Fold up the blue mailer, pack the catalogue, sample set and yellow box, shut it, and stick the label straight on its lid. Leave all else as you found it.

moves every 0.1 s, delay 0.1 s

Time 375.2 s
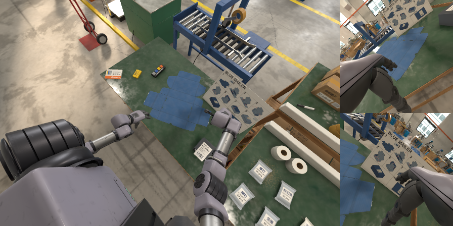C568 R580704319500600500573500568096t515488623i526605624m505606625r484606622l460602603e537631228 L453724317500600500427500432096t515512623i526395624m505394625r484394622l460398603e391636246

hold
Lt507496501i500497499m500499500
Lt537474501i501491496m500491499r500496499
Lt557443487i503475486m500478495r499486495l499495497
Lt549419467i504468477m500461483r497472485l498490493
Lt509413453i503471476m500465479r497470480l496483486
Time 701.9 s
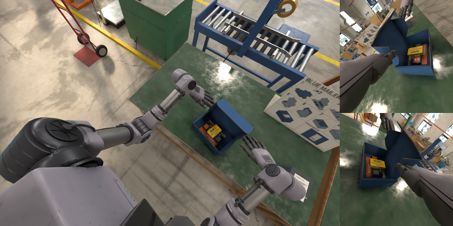C568 R606682255500600500498500600030t555604575i530643597m505654600r480644597l456622585e544649186 L539682338500600500403500523027t556396574i530362603m505346601r480356598l456378585e467645284

R541499507500494500500 L516498539500506500500m500501501
R538499518500495500500m500499501 L525499534500505500500
R525499515500497500500 L520499521501503500500
L508500507
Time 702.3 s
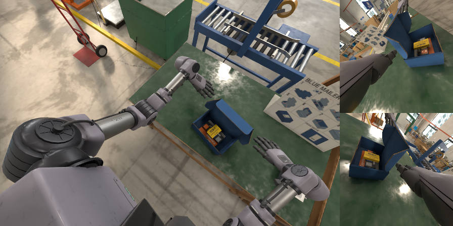C568 R624682257500600499489500599029t555604575i530643597m505653602r480644597l456622585e562640191 L544682355500600499405500531028t556396574i530360601m505347602r480356598l456378585e476632300

R499502499
R498501499 L498502499500500500500
L501499501
hold
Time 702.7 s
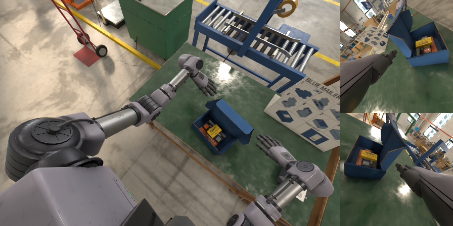C568 R626682258500600499488500599029t555604575i530643597m505653602r480644597l456622585e564638193 L546682357500600500405500533028t556396574i530360601m505347602r480356598l456378585e479629302

hold
L500501499
R501501500
L500500499
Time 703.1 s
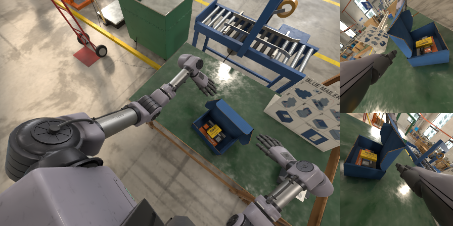C568 R626682258500600500488500599029t555604575i530643597m505653602r480644597l456622585e564638193 L546682357500600500405500533028t556396574i530360601m505347602r480356598l456378585e479629302

hold
hold
hold
R492500508 L507500491
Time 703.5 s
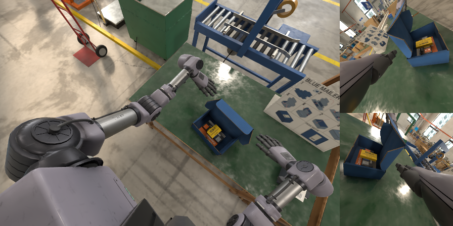C568 R626682258500600500488500599029t555604575i530643597m505653602r480644597l456622585e564638193 L547682356500600500405500533028t556396574i530360601m505347602r480356598l456378585e479629302

R485500516 L514500482
R482500520 L516501479
R483500520 L516500479
R483501516 L512501480
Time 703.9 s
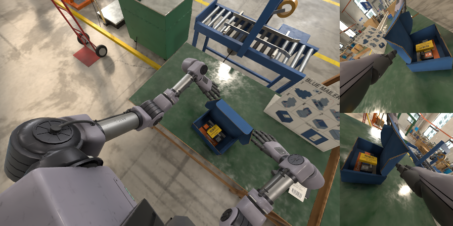C568 R620682265500600500488500599029t555604575i530643597m505653602r480644597l456622585e560639197 L552682349500600500405500532028t556396574i530360601m505347602r480356598l456378585e481631297

R482503510500501500500 L506503480
R480507499500502500500 L494507481500498500500
R479510490500502500500 L485510483
R481514485500502500500t502500499 L482515484500498501500t501501500
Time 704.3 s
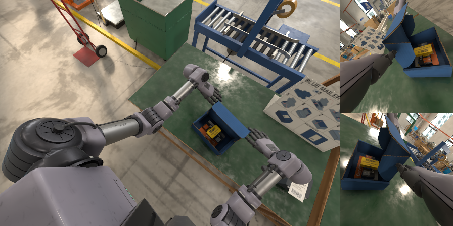C568 R612684267500600500490500600029t554604575i530643597m505653602r480644597l456622585e553642199 L553684341500600500405500531027t555395574i530359601m505347602r480356598l456378585e481636290

R483517486 L484518486
R485519488500499500500 L485520487500501500500
R485521488499498500500t502499500i500499501 L485521487500503500500i500498496
R486522487499497499500i500498502 L484523487500503501500t500500501i500498497
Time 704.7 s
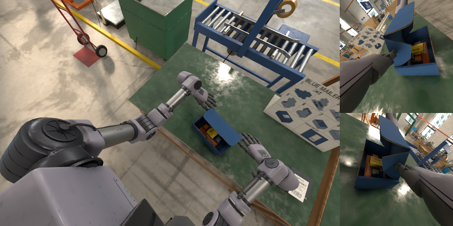C568 R605691262499600501491499600030t558603574i531645595m505653602r480644597l456622585e545647193 L546690336502600500405502530030t557397574i530358598m505347602r480356598l456378585e474642284

R487521487499497500500t499500500i500497504 L483521490501503502500t498499500i500499497
R494513494499495503500t497501500i500497504 L482500502501504499500t500499500i500503502
R501504502499493505500 L481477512501506495500t499499500i500501499
R504500507500492506500t498501500i499495506 L485462502501510489500i500500498
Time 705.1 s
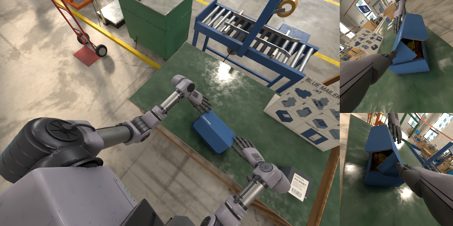C568 R601697258498600502486498599032t557603574i531647592m505653602r480644597l456622585e543649189 L540695334503600499406503534029t556396574i530358599m505347602r480356598l456378585e467645283

R504500506500491506500i499494507 L490461480500513485500i500500499
R503501504499491506500 L496475461499513484500
R503500505500491506500i499495505 L500488453499513483500i500497496
R504500506500491506500 L502500449499513483500
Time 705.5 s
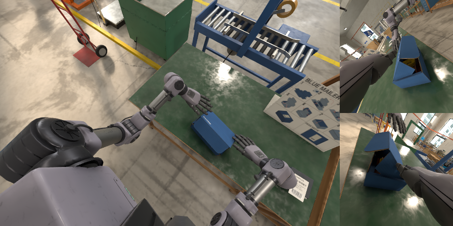C568 R603697262487599502472495596028t556604574i530643597m505653602r480644597l456622585e552644193 L537679324526596498417524551027t555396575i530362603m505347601r480356598l456378585e455648282

R503500506500491506500i500498503 L504510449498512484500
R504499506500491505500i500497503 L506517450498513484500
R504499506501491505500i500499501 L507522452499513483500
R504500507501491506500 L507526456499514482500
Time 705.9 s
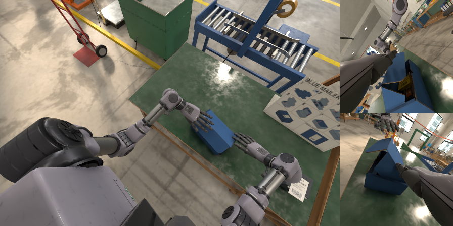C568 R604696264479598500462491592027t555604574i530640600m505653602r480644597l456622585e561638200 L539683305545589491434540563028t555396575i530360601m505347601r480356598l456378585e449652268

R504499506500492506500i500501500 L507525463499513482500
R502498505500495503500i500501499 L505516479499508488500
R500500501i500502498 L501505494499503496500
Ri500502497
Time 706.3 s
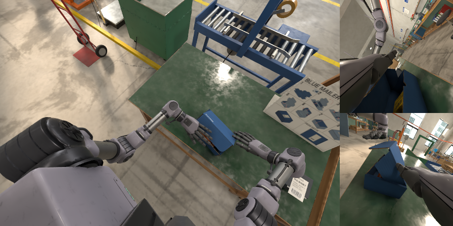C568 R606696266471596499453487587028t555604574i530641600m505653602r480644597l456622585e569628208 L543691289563576481457554573028t555396575i530360601m505347601r480356598l456378585e449653262

R500501499500500500500
R500500500
hold
hold
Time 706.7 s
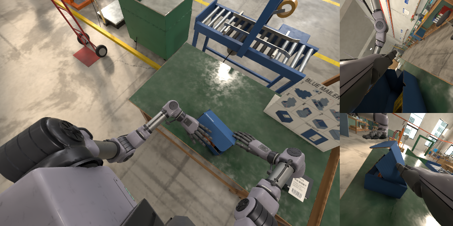C568 R606696266471596499453487587029t555604574i530643597m505653602r480644597l456622585e569628208 L543691289563576481457554573028t555396575i530360601m505347601r480356598l456378585e449653262

hold
hold
Ri500500501 L500500501
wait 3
R498500499i500500499 L499508499
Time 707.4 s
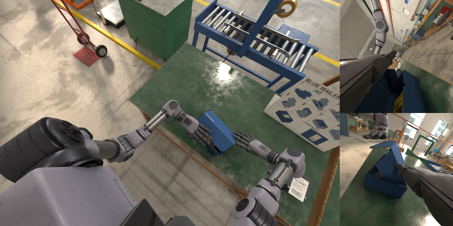C568 R606696266471596499453487587029t555604574i530644597m505653602r480644597l456622585e569628208 L543691289563576481457554573028t555396575i530360601m505347601r480356598l456378585e449653263

R496501498i499500500 L497516499
R495502497 L496518498
R495502497 L496518498
R495502498i500500499 L497518499
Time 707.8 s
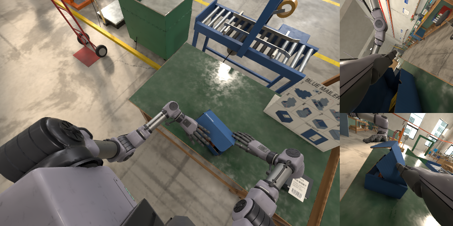C568 R604696266471596499453487587029t555604574i530644596m505653602r480644597l456622585e568630206 L542697289563575481457554572028t555396575i530360601m505347601r480356598l456378585e449653263

R495503498 L497518499l500501501
R495503498i500499500 L499517500
R496504497i500498502 L502516502
R497505497i500498502 L504516503l500501502
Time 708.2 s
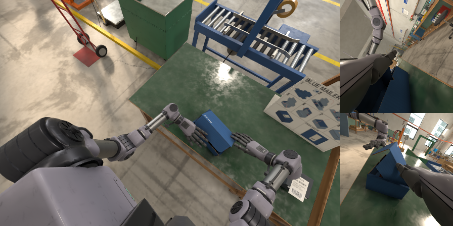C568 R603697265471596499453487587029t555604574i530644595m505653602r480644597l456622585e566632205 L541705289563575481457554573028t555396575i530360601m505347601r480356598l456378584e450653264

R497505498 L504516503
R497505497 L506516505
R497506497 L507515506l500501501
R497506498 L505512504
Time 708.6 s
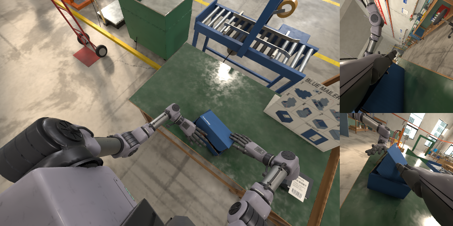C568 R602699264471596499454486588029t555604574i531645594m505653602r480644597l456622585e565633204 L542711290563575481458554573028t555396575i530360601m505347601r480356598l456377585e454652269

R496506498i500498504 L502511501
R496508497i499497504 L499508499500500501500l500502502
R496510497i499496505 L498504498
R496508498i499495507 L498502499l500502502
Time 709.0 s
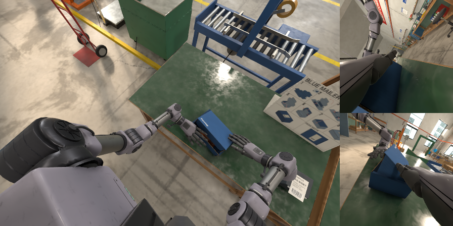C568 R601701263471596500454486587030t555604574i531646594m505654601r480644597l456622585e564634203 L544716291563575481458554573028t555396575i530360601m505347601r480356598l456377584e458651272

hold
Ri499494508m500498503
Ri499495506
R497505498i499495506m500497504 L499499500l500499499
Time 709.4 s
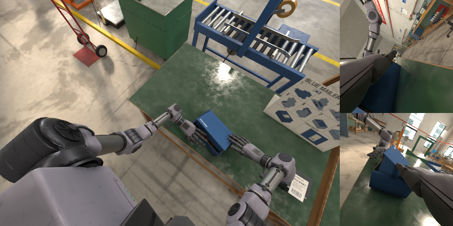C568 R600702263470595501454485587031t555604574i531646594m505655600r480644597l456622585e564634203 L544717291563575481458554573028t555396575i530360601m505347601r480356598l456380587e457651271

R493507495i499493508 L496499498
R490510493497500499500i499494506 L491498496500501500500
R489511492i499494506m500498502 L487497492l500498498
R491511493498500498500i499496504 L485495489
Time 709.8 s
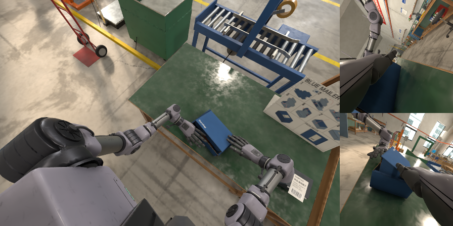C568 R599703262470595501455484588029t555604574i530643598m505654601r480644597l456622585e563636201 L542717290563575481459553574028t555396575i530360601m505347601r480356598l456380587e456651270

R492512493503500494500i499497502 L482494487499499502500l500498498
R492514493508500492500i500499500m500497503r500500501 L478492489498498503500
R491516493509499492500i500499499r500499502 L474488496497494505500
R491514494507499493500i500500498m500497504 L471484503497491507500l500501501
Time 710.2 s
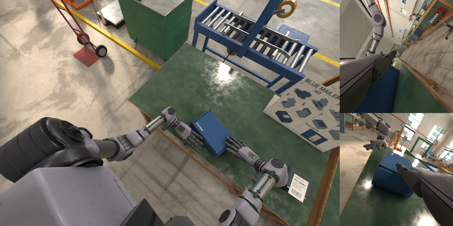C568 R596707260475597509455481587027t555604574i530639603m505654601r480646595l456622585e557641195 L534713285561577481456553572028t555396575i530360601m505347601r480356598l456377585e446653263

R494510496504499496500i500500497l500499501 L471481507496490509500
Ri500500497 L471482508496489509500
Ri500499499m500495505r500497504 L472481509496488509500
R497504498i500500499m500495506 L473483507496489509500
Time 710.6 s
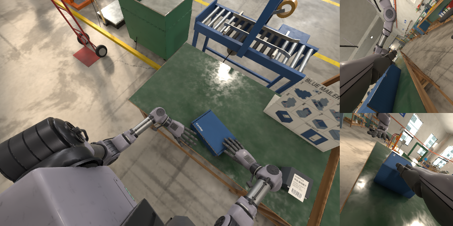C568 R595710259481597518454475585028t555604574i530640598m505655600r480647595l456622585e554644190 L523707288555582484442551563028t555396575i530360601m505347601r480356598l456378586e430653258

Ri500501501 L484490504
Ri500502501m500494506r500497503 L494497501499498502500
Ri500501502
Ri500501500m500494506r500497503
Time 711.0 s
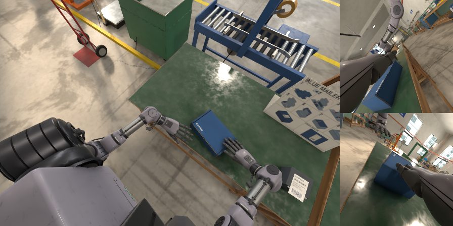C568 R595710259481596518454475585029t555604574i530642598m505655600r480647595l456622585e554644190 L514701290548587487429547553028t555396575i530360601m505347601r480356598l456378586e420651257

Ri500501499m500494507r501495506
Rr501494506l500500502
Rr501494507 L499500499
Rm500493507r501494507l500500501 L499500498
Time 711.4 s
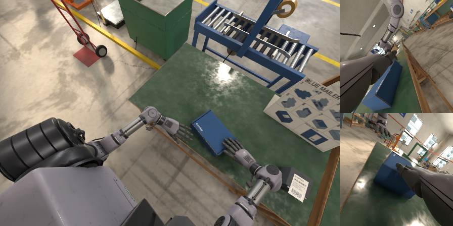C568 R594710260481596518454475585029t555604574i530643597m505655600r480646596l456622585e554644190 L514701290548587487429547553028t555396575i530360601m505347601r480356598l456378586e420651257

Rm500493507
Rm500493507r501494507l500499502
Rm500493508l500499500
Rm500493508r501493507l500498502
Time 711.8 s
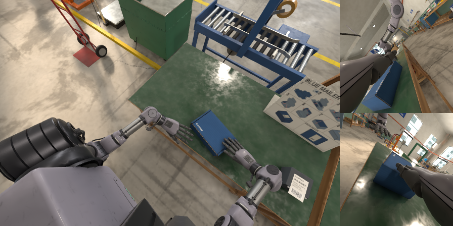C568 R594710260481596518454475585029t555604574i530643597m505654601r480646597l456622586e554644190 L514701290548587487429547553028t555396575i530360601m505347601r480356598l456378586e420651257

R498498497498500498500l500500499
R498485497499500496500l500501499
R499475498500499495500
R502470501502499495500m500502498r500502498 L500500500
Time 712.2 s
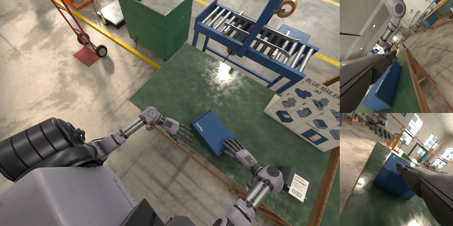C568 R594705259484597519453476585026t555604574i530643597m505648608r480639603l456622585e552645188 L514701290548587487429547553028t555396575i530360601m505347601r480356598l456378586e420651257

R502476502502500497500m500505494r499505495
R500489501m500505494
R500498500m500503496r500503497
hold
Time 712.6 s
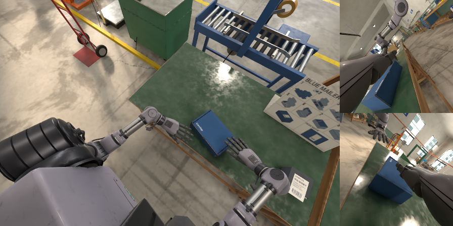C568 R595697259488597521452476584028t555604574i530643597m505652603r480644598l456622585e550647185 L514701290548587487429547553028t555396575i530360601m505347601r480356598l456378586e420651257

hold
hold
R491501500508501504500
R483502500515501508500
R480503498517502509500
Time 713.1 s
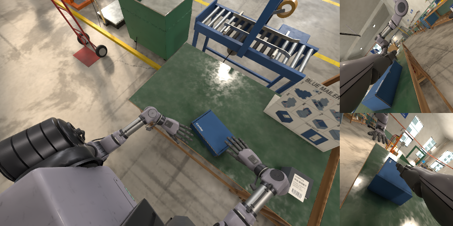C568 R593698260486596526453471583029t555604574i530643597m505653602r480645597l456622585e549647183 L514701290548587487429547553028t555396575i530360601m505347601r480356598l456378586e420651257

R481503500518502509500
R480504500519502509500
R479504500519502510500
R479504500518502510500
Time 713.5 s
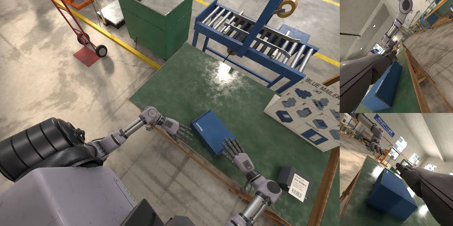C568 R584698261474583550461444573029t555604574i530643597m505653602r480645597l456622585e547649174 L514701290548587487429547553028t555396575i530360601m505347601r480356598l456378586e420651257

R480504500518502509500
R480504501518502509500
R481504501517502509500
R489502501510501506500
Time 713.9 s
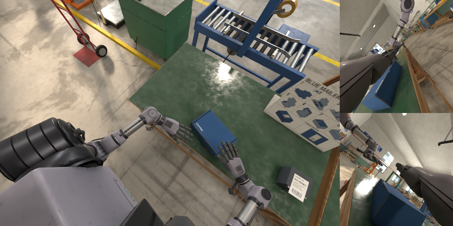C568 R576699261467565569471424558029t555604574i530643597m505653602r480645597l456622585e546649172 L514701290548587487429547553028t555396575i530360601m505347601r480356598l456378586e420651257

R497500501503500502500
R500500500
hold
hold
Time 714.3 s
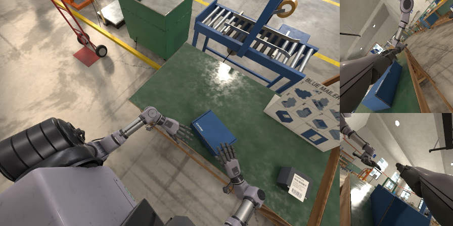C568 R572699262464553577477415548029t555604574i530643597m505653602r480645597l456622585e546649174 L514701290548587487429547553028t555396575i530360601m505347601r480356598l456378586e420651257

hold
B502498497
B509494489
B519488477
B529483466
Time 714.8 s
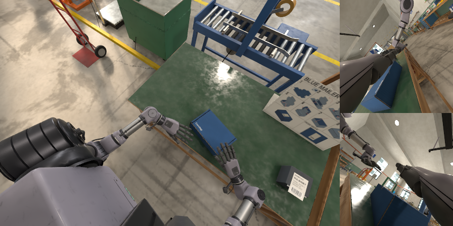C568 R571700262464553577478415548029t555604574i530643597m505653602r480645597l456622585e547649173 L514701290548587487429547553028t555396575i530360601m505347601r480356598l456378586e422651258

B538477455
B545472447
B550468440
B552467437
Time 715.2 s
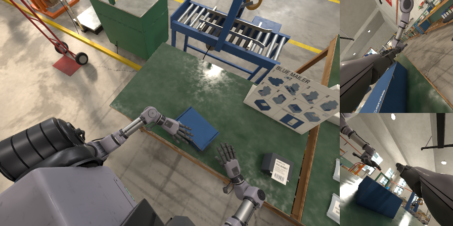C568 R571700262464553577478415548029t555604574i530643597m505653602r480645597l456622585e547649174 L514701290548587487429547553028t555396575i530360601m505347601r480356598l456378586e421651257

B554465434
B554465434
B552466436
B548469441
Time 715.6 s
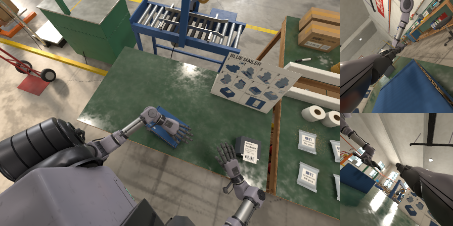C568 R572699262464553576477415548029t555604574i530643597m505653602r480645597l456622585e546649174 L514701290548587487429547553028t555396575i530360601m505347601r480356598l456378586e420651257

B542474449
B535479457
B527484467
B518489479
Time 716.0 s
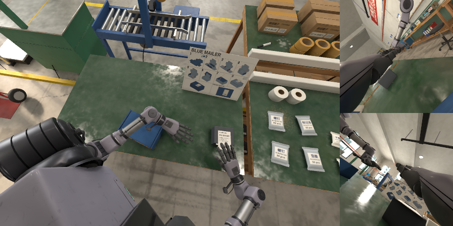C568 R572699262464553576477415548029t555604574i530643597m505653602r480645597l456622585e546649174 L515701290548587487429547553028t555396575i530360601m505347601r480356598l456378586e420651257

B508495490
hold
hold
hold
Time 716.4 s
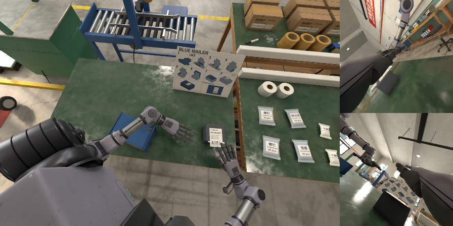C568 R572699262464553576477415548029t555604574i530643597m505653602r480645597l456622585e546649174 L515701290548587487429547553028t555396575i530360601m505347601r480356598l456378586e420651257

hold
hold
hold
hold
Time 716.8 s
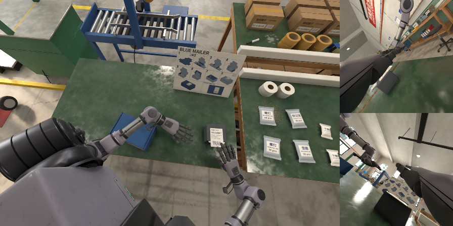C568 R572700262464553577477415548029t555604574i530643597m505653602r480645597l456622585e546649174 L514701290548587487429547553028t555396575i530360601m505347601r480356598l456378586e420651257

Rt507495503i500497504m500499502
Rt521474517i498488513m500490510r502483514l501495505
Rt518444535i497478519m500475518r506437522l507470518
Rt489419545i497472521m500461520r509404492l515430508
Rt444411533m500465512r506420456l515425476
